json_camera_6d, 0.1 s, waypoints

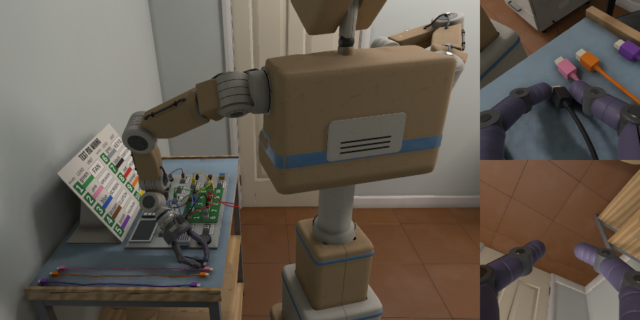R 462 -105 1374, -3 81 58, -89 24 -38, 26, tips 0 -21 146, 0 21 147. L -115 300 1105, 66 72 -22, -66 42 -62, 15, tips 0 16 146, 0 -15 145. Base. Camera 772, -5 -89 -45
{"right": {"position": [0.462, -0.105, 1.374], "rotation": [0.448, 0.532, -0.718, -0.894, 0.241, -0.379], "gripper": 0.026, "thumb": [0.000, -0.021, 0.146], "index": [0.000, 0.021, 0.147]}, "left": {"position": [-0.115, 0.300, 1.105], "rotation": [0.349, -0.555, -0.755, -0.661, 0.425, -0.618], "gripper": 0.015, "thumb": [0.000, 0.016, 0.146], "index": [0.000, -0.015, 0.145]}, "base": [0.000, 0.000, 0.000]}

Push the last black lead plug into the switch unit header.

{"right": {"position": [0.461, -0.105, 1.374], "rotation": [0.448, 0.539, -0.714, -0.893, 0.235, -0.383], "gripper": 0.027, "thumb": [0.000, -0.022, 0.146], "index": [0.000, 0.022, 0.147]}, "left": {"position": [-0.115, 0.298, 1.104], "rotation": [0.349, -0.555, -0.755, -0.661, 0.425, -0.618], "gripper": 0.019, "thumb": [0.000, 0.019, 0.146], "index": [0.000, -0.017, 0.146]}, "base": [0.000, 0.000, 0.000]}
